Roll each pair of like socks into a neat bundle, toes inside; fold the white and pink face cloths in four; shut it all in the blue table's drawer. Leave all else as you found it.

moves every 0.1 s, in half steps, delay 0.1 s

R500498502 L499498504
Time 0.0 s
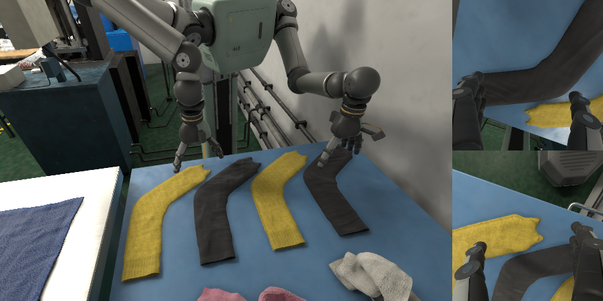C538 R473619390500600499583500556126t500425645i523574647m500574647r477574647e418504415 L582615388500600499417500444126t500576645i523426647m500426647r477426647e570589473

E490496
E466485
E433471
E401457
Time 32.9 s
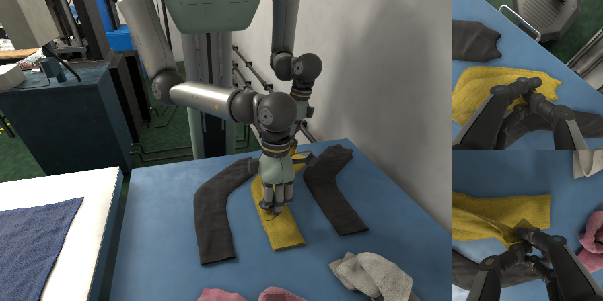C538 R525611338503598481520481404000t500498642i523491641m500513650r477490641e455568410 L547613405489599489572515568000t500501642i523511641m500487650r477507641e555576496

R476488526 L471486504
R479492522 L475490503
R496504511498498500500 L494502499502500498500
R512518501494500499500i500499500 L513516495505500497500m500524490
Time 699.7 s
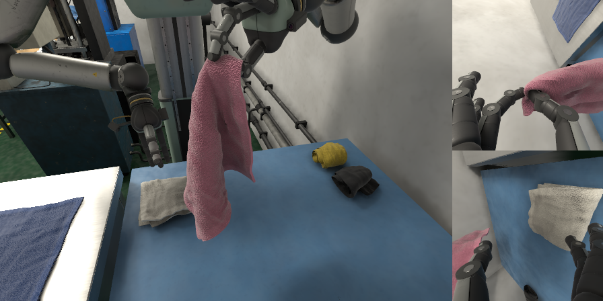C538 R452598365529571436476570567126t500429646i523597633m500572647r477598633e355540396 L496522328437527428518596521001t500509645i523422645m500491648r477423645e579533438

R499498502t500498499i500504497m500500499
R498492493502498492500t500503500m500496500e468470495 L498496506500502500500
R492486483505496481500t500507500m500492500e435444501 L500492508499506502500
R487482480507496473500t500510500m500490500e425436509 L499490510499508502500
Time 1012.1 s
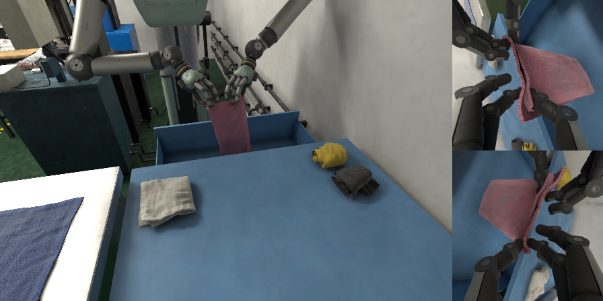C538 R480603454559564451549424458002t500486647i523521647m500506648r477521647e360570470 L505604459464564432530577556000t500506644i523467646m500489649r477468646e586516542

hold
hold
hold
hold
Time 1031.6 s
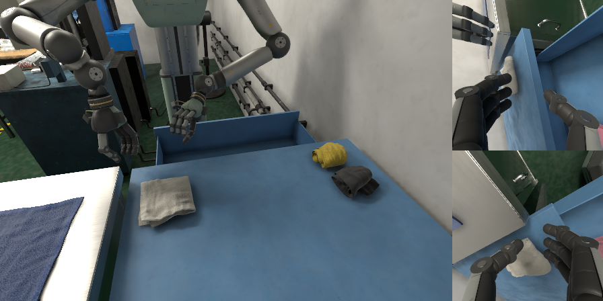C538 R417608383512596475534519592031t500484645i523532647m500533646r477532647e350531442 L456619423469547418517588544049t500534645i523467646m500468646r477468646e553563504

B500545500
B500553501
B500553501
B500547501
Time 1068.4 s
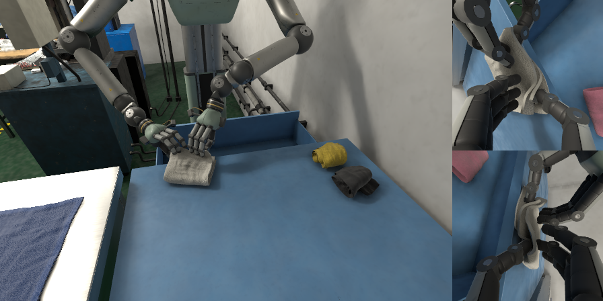C538 R454626406574529440523404481003t500497640i523530647m500517643r477530647e357550482 L474623406467577445539564566020t500520645i523482646m500483646r477480646e566554483

L505502505t500495500i500505500m500505500r500504500
L503502505t500495500i500505500m500505500r500504500
L502502507t500495500i500505500m500505500r500504500
L504502507t500495500i500505500m500505500r500504500
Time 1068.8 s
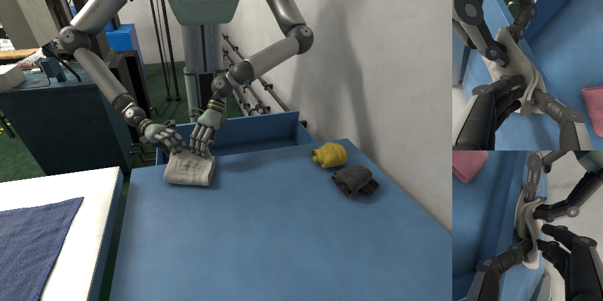C538 R454626406574529440523404481003t500497640i523530647m500517643r477530647e357550482 L474624407467577445539564566009t500515645i523488647m500488647r477484646e566554484

L505502505t500495500i500505500m500505500r500504500
Lt500495500i500505500m500505500r500504500
Lt500494499i500505500m500506499r500504500
Lt500493499i500505500m500507499r500504500
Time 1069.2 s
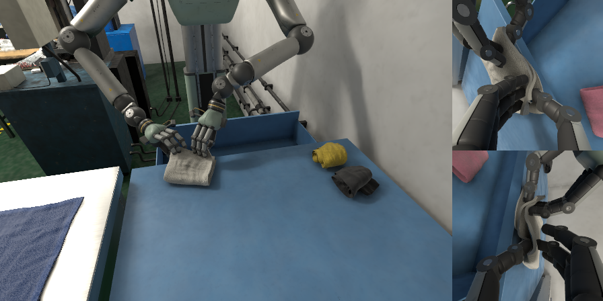C538 R454626406574529440523404481003t500497640i523530647m500517643r477530647e357550482 L475625407467577445539564566005t500513646i523493647m500491648r477489646e567554484

Lt500498499i500506500m500503499r500504500
Lr500504501
Lr500505500
Lr500505500
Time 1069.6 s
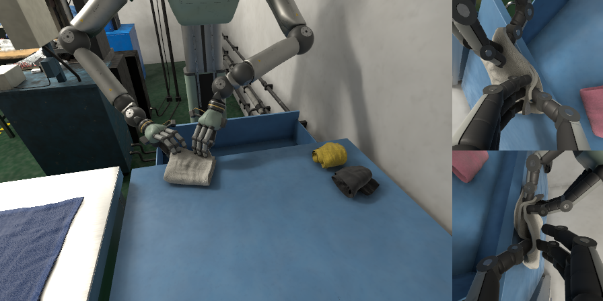C538 R454626406574529440523404481003t500497640i523530647m500517643r477530647e357550482 L475625407467577445539564566005t500513646i523497647m500491648r477493647e567554484

Lr500506499
Lt500491497i500505498m500506498r500503499
Lt500482492i500509496m500511496r500506497
Lt500474486i500513493m500516493r500510494
Lt500473485i500513493m500517492r500510494
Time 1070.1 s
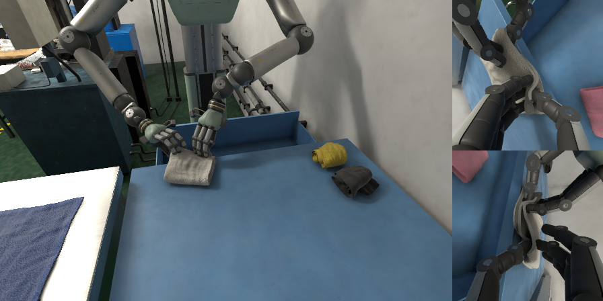C538 R454626406574529440523404481003t500497640i523530647m500517643r477530647e357550482 L475625407467577445539564566004t500512646i523501646m500491648r477498646e567554484

hold
Lt500475486
hold
Li500494500r500494500
hold
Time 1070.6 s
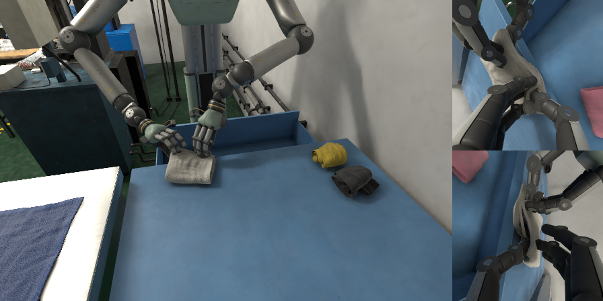C538 R454626406574529440523404481003t500497640i523530647m500517643r477530647e357550482 L475625407467577445539564566003t500510645i523504645m500490648r477501643e567554484

Li500494500r500494500
Li500494499r500492501
Li500494499r500491501
L501498502i500493500r500491502
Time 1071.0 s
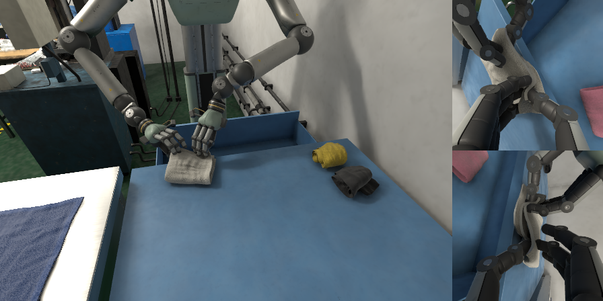C538 R454626406574529440523404481003t500497640i523530647m500517643r477530647e357550482 L475625407467577445539564566002t500507644i523495644m500487648r477492644e567554484

Li500492501r500490502
Li500491502m500521492r500490502
Li500490502r500490501
Li500490501r500492500
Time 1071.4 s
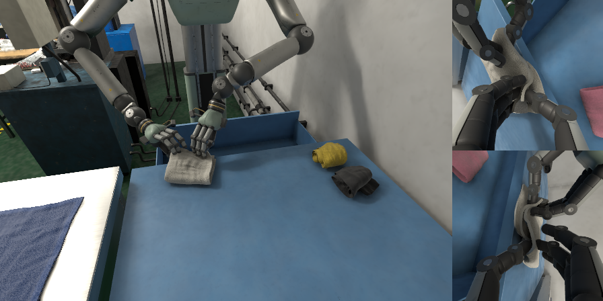C538 R454626406574529440523404481003t500497640i523530647m500517643r477530647e357550482 L475625407467577445539564566000t500503643i523486646m500485649r477481646e567554484

Li500491501r500495500
Li500493500
hold
hold
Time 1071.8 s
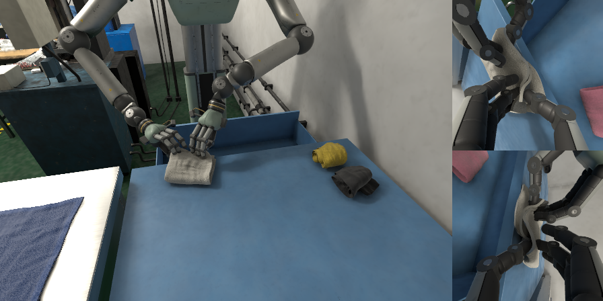C538 R454626406574529440523404481003t500497640i523530647m500517643r477530647e357550482 L475625407467577445539564566000t500502642i523477646m500485650r477476646e567554484

R502488501506500508500 L502488507498500501500
R500476500512498516500e483460481 L506480510495500503500
R500470500514498518500 L508476510495500503500
R501474502514498518500 L508476510495500503500
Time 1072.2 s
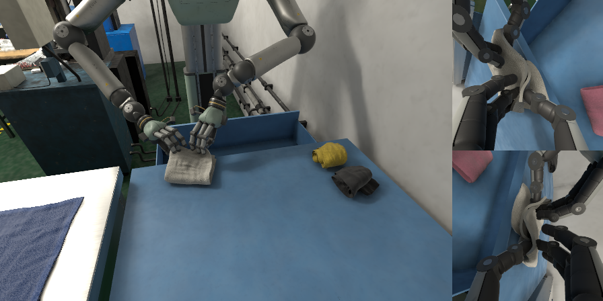C538 R453622405571540443531408475003t500497640i523530647m500517643r477530647e354543479 L475622409466575443538566564000t500502642i523476646m500485650r477476646e569553485

R501474504516498519500 L506476510495500503500
R501472504514498518500 L504476509
R501474504514498516500 L504476509498500501500
R501474504514498516500 L506476510497500503500
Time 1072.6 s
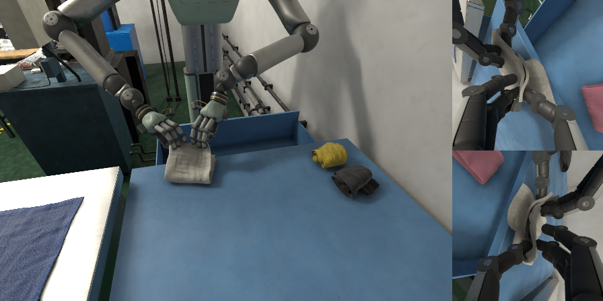C538 R453618406566555448543416466003t500497641i523530647m500517643r477530647e351536477 L476617410465573441537568563000t500502642i523476646m500484650r477476646e572553487

R501472504512498516500 L506476510e513490499
R503472505512498516500 L504474509498500501500
R501474504512498516500 L504474509496500501500
R501476504512498516500 L504478509
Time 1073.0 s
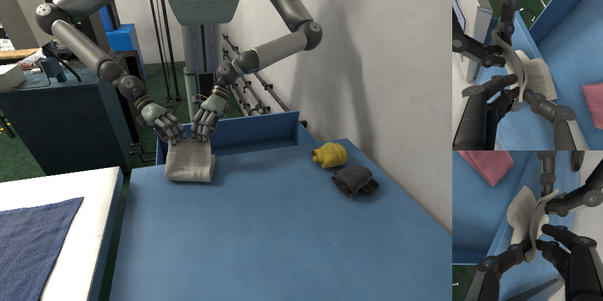C538 R453612407559567455553426459003t500497641i523530647m500517642r477530647e350530474 L477611412464571440536570561000t500502641i523476646m500484650r477476646e575551487

R501484504 L503486505
L503494503
hold
hold
hold
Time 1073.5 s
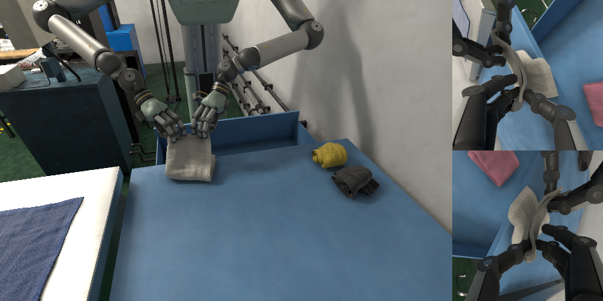C538 R452611407557570457556429457003t500496641i523530647m500517642r477530647e350529473 L477610412464571439536571561000t500502641i523476646m500484650r477476646e576551488

R502486507 L500486506
R501474511 L501474511
R499468512499500502500 L501468513
R498470514 L500470515
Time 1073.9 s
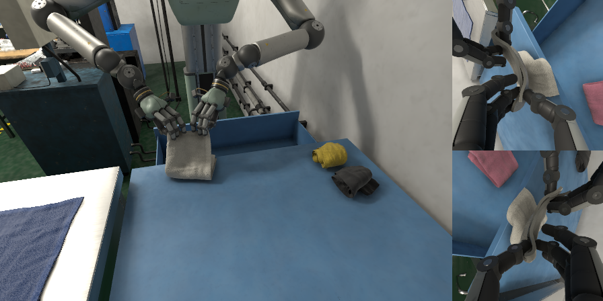C538 R452607408556571457556429457003t500496641i523530647m500517642r477530647e349527474 L477606414464571439536571561000t500501641i523476646m500484650r477476646e577550488

R499470512 L500470515
R501470513 L501470513e506488493
R500472516 L500474516
R499476520 L499476520
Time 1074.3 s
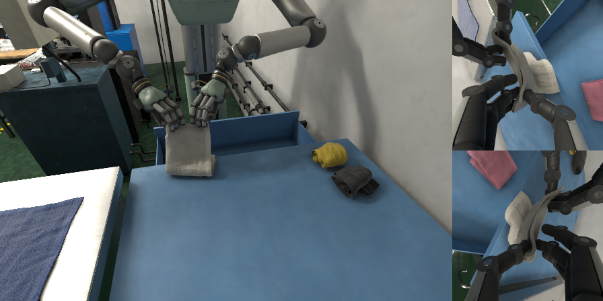C538 R452601411556571457556429457003t500496641i523530647m500517642r477530647e347524475 L477600416464571439536571561000t500501641i523476646m500484650r477476646e578548487

R497478524 L498478522
R496478524 L497478524
R497478524 L497478524
R497480526 L497480526
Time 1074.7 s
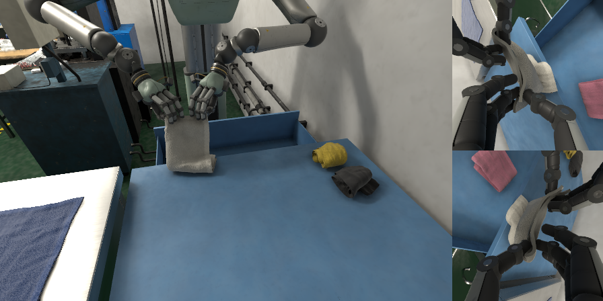C538 R451596416556571457556429457003t500496641i523530647m500517642r477530647e344521478 L476595421464571439536571561000t500501641i523476646m500484650r477476646e578548487

R496484528 L496484528
R496488528 L496490528
R496492530 L496492530
R495494532 L495494532
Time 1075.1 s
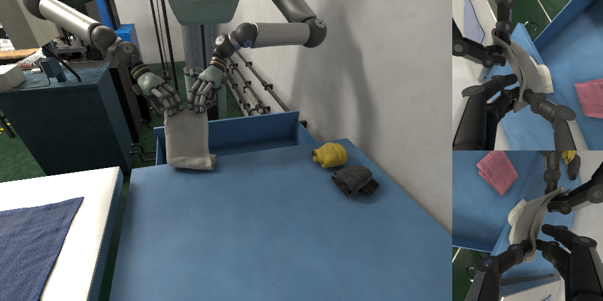C538 R450594421556571457556429457003t500496641i523530647m500517642r477530647e342519481 L475593427464571439536571561000t500501641i523476646m500484650r477476646e578549488

R495494532 L495496532e502500501
R497494532 L495496532
R495498532 L498496531
R495500532 L495500532
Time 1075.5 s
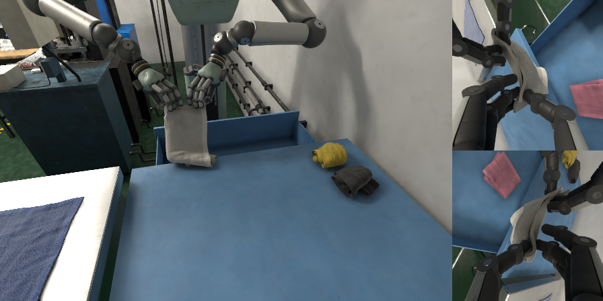C538 R448593428556571457556429457003t500496641i523530647m500517642r477530647e340517484 L474592433464571439536571561000t500501641i523476646m500484650r477476646e578550489

R496500530 L495502532
R495502532 L495502532
R496502530 L497502532
R498502531 L498502529
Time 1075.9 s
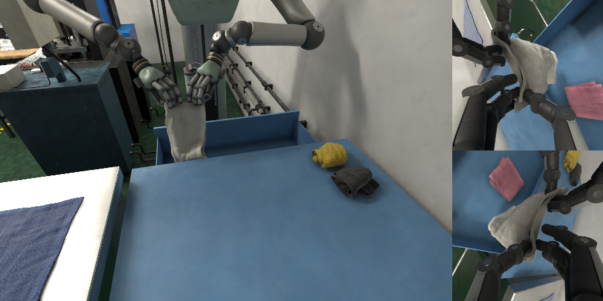C538 R447594434556571457556429457003t500496641i523530647m500517642r477530647e338515488 L472593440464571439536571561000t500501641i523476646m500484650r477476646e578552491

R499502520 L499502518
hold
L501500502
hold
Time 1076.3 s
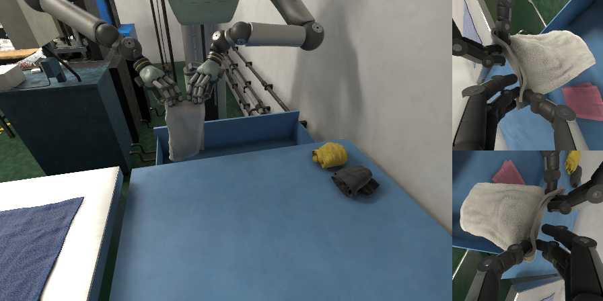C538 R447594436556571457556429457003t500496641i523530647m500517642r477530647e338515489 L472594442464571439536571561000t500501641i523476646m500484650r477476646e578553492

hold
hold
hold
hold
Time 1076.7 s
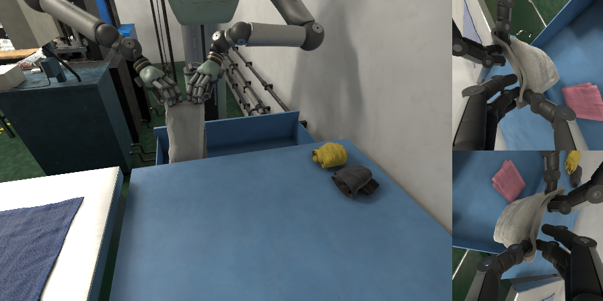C538 R447594436556571457556429457003t500496641i523530647m500517642r477530647e338515489 L472594442464571439536571561000t500501641i523476646m500484650r477476646e578553492

L501498502
hold
hold
hold
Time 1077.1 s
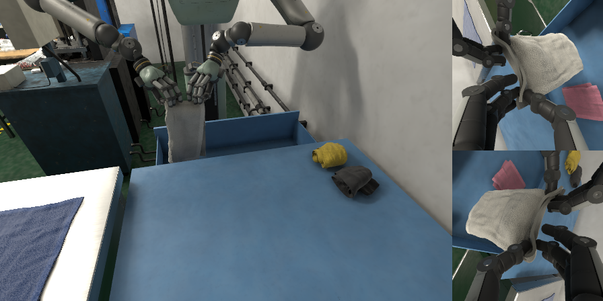C538 R447594436556571457556429457003t500496641i523530647m500517642r477530647e338515489 L472594442464571439536571561000t500501641i523476646m500484650r477476646e578553492

hold
hold
hold
hold
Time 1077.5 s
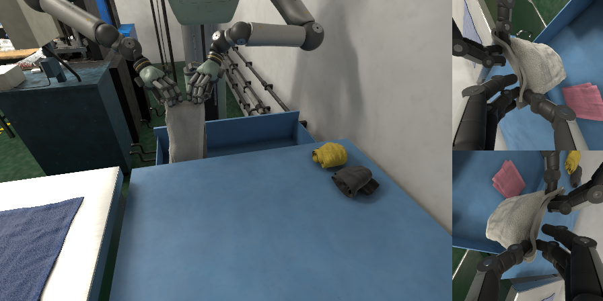C538 R447594436556571457556429457003t500496641i523530647m500517642r477530647e338515489 L472594442464571439536571561000t500501641i523476646m500484650r477476646e578553492

hold
hold
hold
hold
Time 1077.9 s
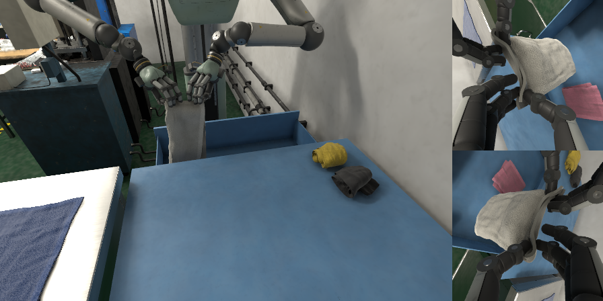C538 R447594436556571457556429457003t500496641i523530647m500517642r477530647e338515489 L472594442464571439536571561000t500501641i523476646m500484650r477476646e578553492

hold
hold
hold
hold
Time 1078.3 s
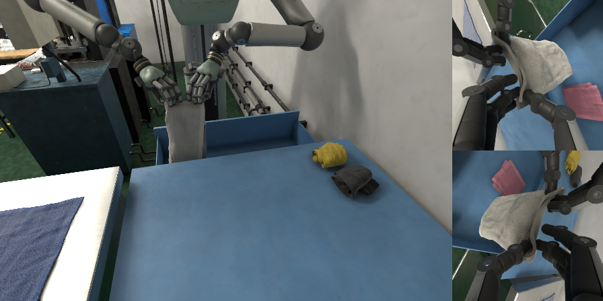C538 R447594436556571457556429457003t500496641i523530647m500517642r477530647e338515489 L472594442464571439536571561000t500501641i523476646m500484650r477476646e578553492

hold
hold
hold
hold
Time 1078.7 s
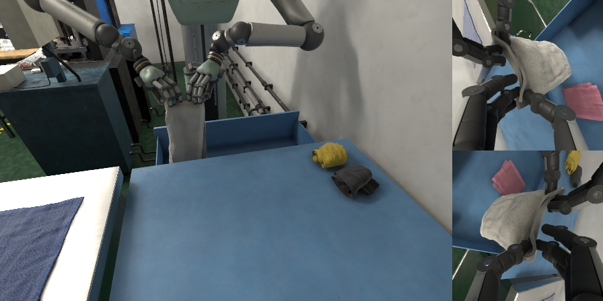C538 R447594436556571457556429457003t500496641i523530647m500517642r477530647e338515489 L472594442464571439536571561000t500501641i523476646m500484650r477476646e578553492

hold
hold
hold
hold
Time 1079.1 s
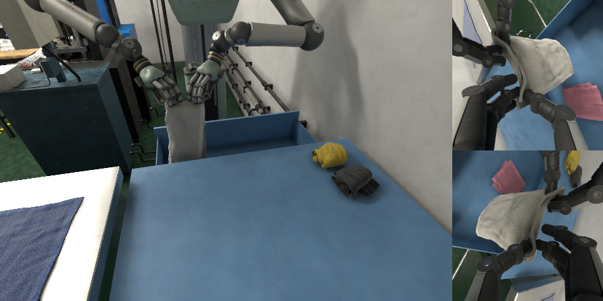C538 R447594436556571457556429457003t500496641i523530647m500517642r477530647e338515489 L472594442464571439536571561000t500501641i523476646m500484650r477476646e578553492

hold
hold
hold
hold
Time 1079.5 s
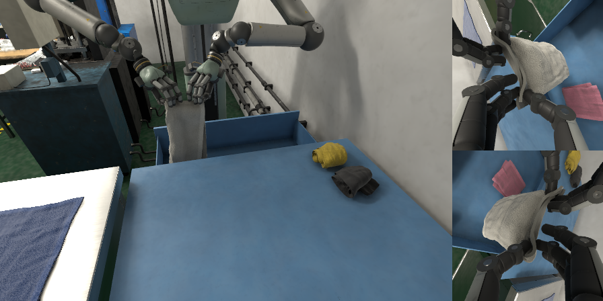C538 R447594436556571457556429457003t500496641i523530647m500517642r477530647e338515489 L472594442464571439536571561000t500501641i523476646m500484650r477476646e578553492

hold
hold
hold
hold
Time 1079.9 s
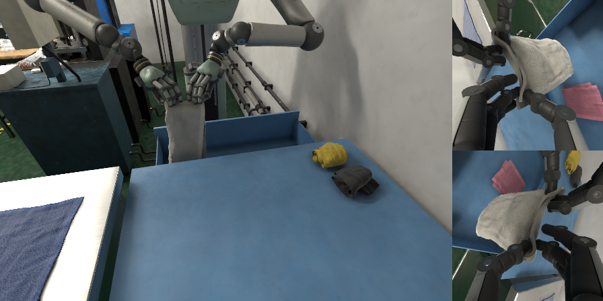C538 R447594436556571457556429457003t500496641i523530647m500517642r477530647e338515489 L472594442464571439536571561000t500501641i523476646m500484650r477476646e578553492

hold
hold
hold
hold
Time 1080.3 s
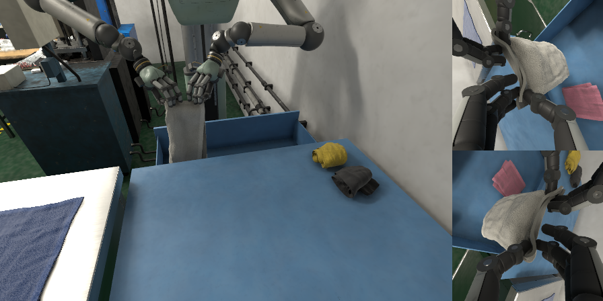C538 R447594436556571457556429457003t500496641i523530647m500517642r477530647e338515489 L472594442464571439536571561000t500501641i523476646m500484650r477476646e578553492

hold
hold
hold
hold
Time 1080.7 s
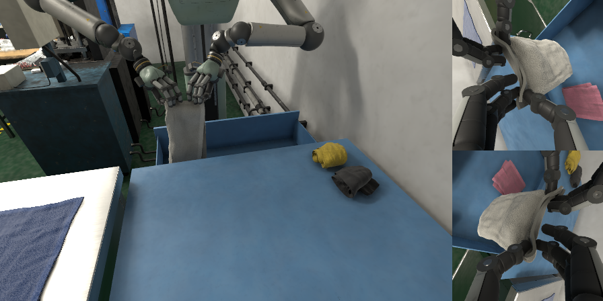C538 R447594436556571457556429457003t500496641i523530647m500517642r477530647e338515489 L472594442464571439536571561000t500501641i523476646m500484650r477476646e578553492

hold
hold
hold
hold
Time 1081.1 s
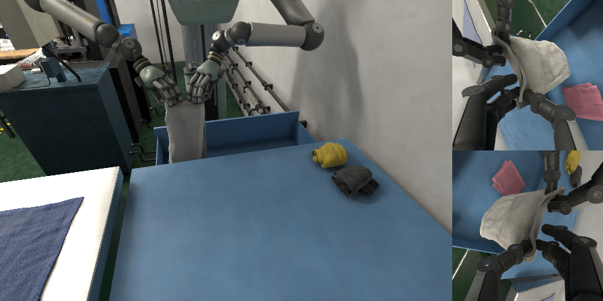C538 R447594436556571457556429457003t500496641i523530647m500517642r477530647e338515489 L472594442464571439536571561000t500501641i523476646m500484650r477476646e578553492

hold
hold
hold
hold
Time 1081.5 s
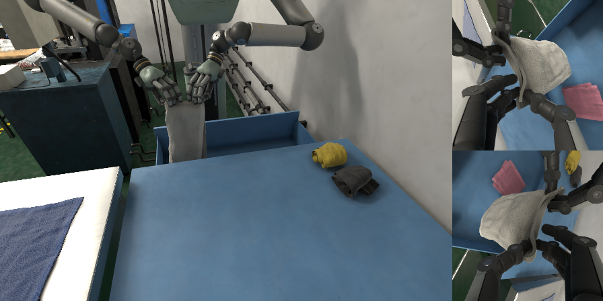C538 R447594436556571457556429457003t500496641i523530647m500517642r477530647e338515489 L472594442464571439536571561000t500501641i523476646m500484650r477476646e578553492

hold
hold
hold
hold
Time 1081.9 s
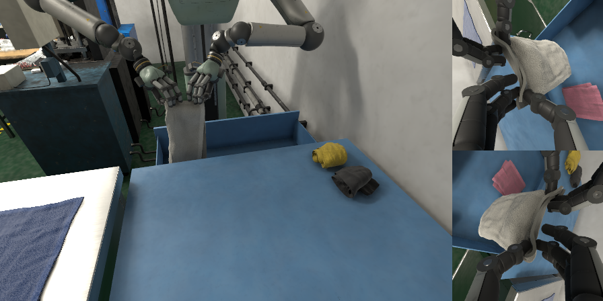C538 R447594436556571457556429457003t500496641i523530647m500517642r477530647e338515489 L472594442464571439536571561000t500501641i523476646m500484650r477476646e578553492

hold
hold
hold
hold
hold
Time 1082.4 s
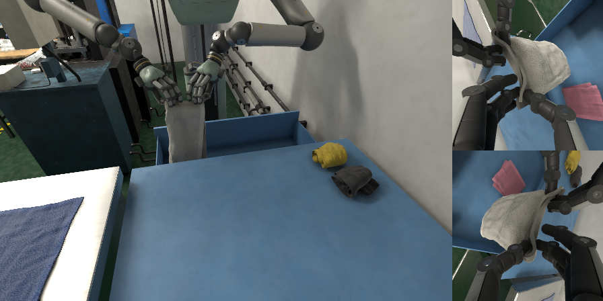C538 R447594436556571457556429457003t500496641i523530647m500517642r477530647e338515489 L472594442464571439536571561000t500501641i523476646m500484650r477476646e578553492

hold
hold
hold
hold
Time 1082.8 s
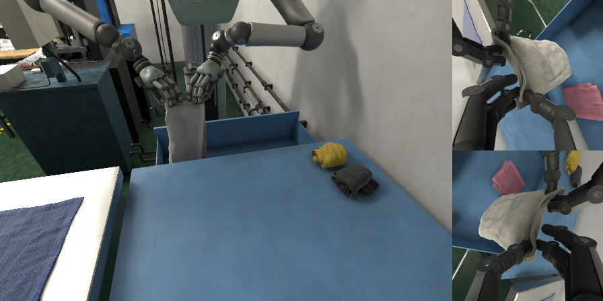C538 R447594436556571457556429457003t500496641i523530647m500517642r477530647e338515489 L472594442464571439536571561000t500501641i523476646m500484650r477476646e578553492

hold
hold
hold
hold
hold
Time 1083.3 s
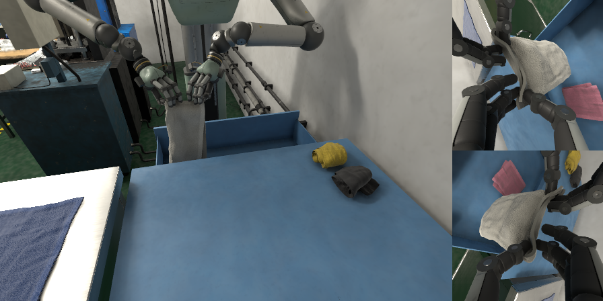C538 R447594436556571457556429457003t500496641i523530647m500517642r477530647e338515489 L472594442464571439536571561000t500501641i523476646m500484650r477476646e578553492

hold
hold
hold
hold
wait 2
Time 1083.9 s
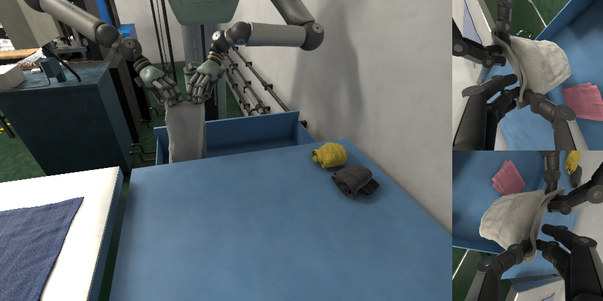C538 R447594436556571457556429457003t500496641i523530647m500517642r477530647e338515489 L472594442464571439536571561000t500501641i523476646m500484650r477476646e578553492

hold
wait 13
R501502511 L503504511500502500500
R502508517500502500500 L503510518
R502512521 L504510522500502500500
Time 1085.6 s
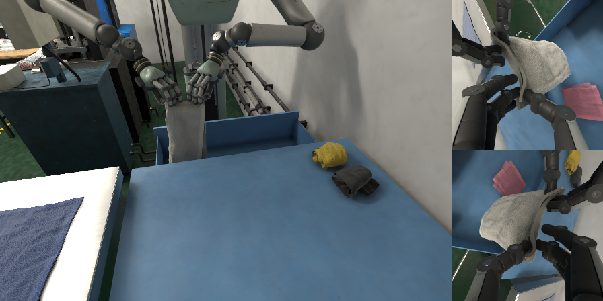C538 R447596438556571457556429457003t500496641i523530647m500517642r477530647e337515489 L472595443464571440537570561000t500501641i523476646m500484650r477476646e579553492

R502510521500502500500 L504510522
R502510521500502500500 L505512520500502500500
R503510519 L505512520499502502500
R503512519500502500500 L504512522499502502500
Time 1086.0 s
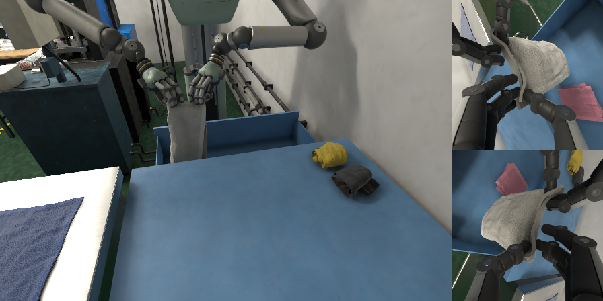C538 R447598442555571456556429456003t500496641i523530647m500517642r477530647e337517490 L473598447462571440538571560000t500501641i523476646m500484650r477476646e582552494

R503512519 L505510520500502500500
R503512519500502500500 L505512518500504500500
R503514518500504500500 L506514516e513486497
R505516512 L507518512498502499500
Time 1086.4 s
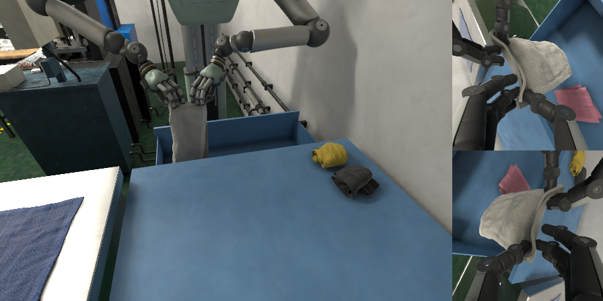C538 R448601445555571455555429455003t500497641i523530647m500517642r477530647e338519490 L473600451461571441539571559000t500501641i523476646m500484650r477476646e585550495

R506518510499504502500e507516491 L510520509500504500500
R506520508e510516488 L510520509500504500500
R507518506498504499500 L509518507500504500500
R506516502500504500500 L508516502
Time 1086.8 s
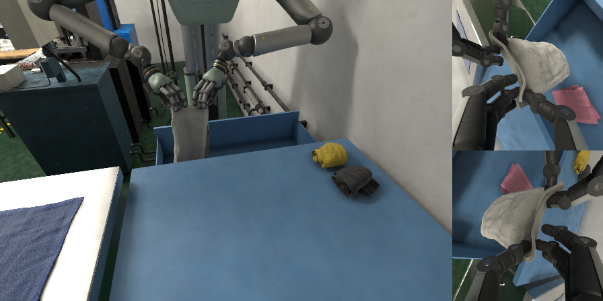C538 R449606447554571454554429454003t500497641i523530647m500517642r477530647e339522489 L475605452460571442540571558000t500501641i523476646m500484650r477476646e587548495

R505514495 L507516496500502500500
R505512489500502500500 L507514489
R504512485500504500500 L506512485501502498500
R504512485501504502500 L506512485
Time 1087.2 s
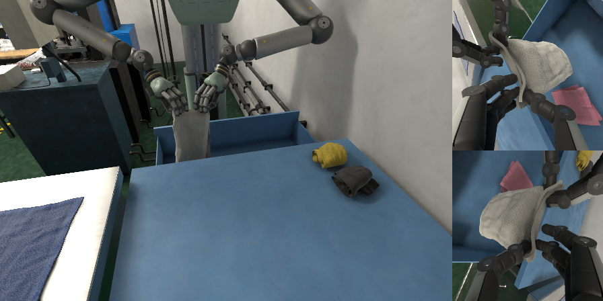C538 R450609444552571453553430452003t500497641i523530647m500517642r477530647e341526487 L476608450459571443542570558000t500501641i523476646m500484650r477476646e587548495

R504512485 L504510485
R504510485499502502500 L506512485502502501500
R502510484 L506510485502502499500
R504508485502502501500 L507508483
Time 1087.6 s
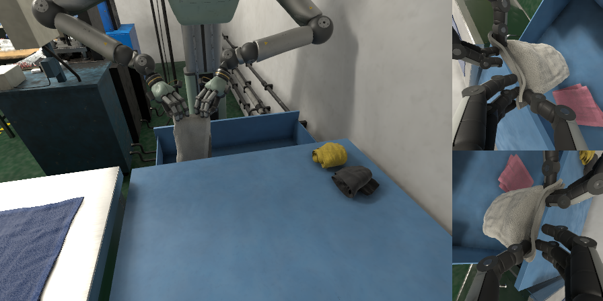C538 R451612440551572453553431451003t500497641i523530647m500517642r477530647e343528485 L477611446459572444543569558000t500501641i523476646m500484650r477476646e587548495

R505508483502502501500 L505508483502500499500
R503508482501502502500 L505508483e495494486
R505508483501502502500 L505508483
R505508483 L505508483501502498500
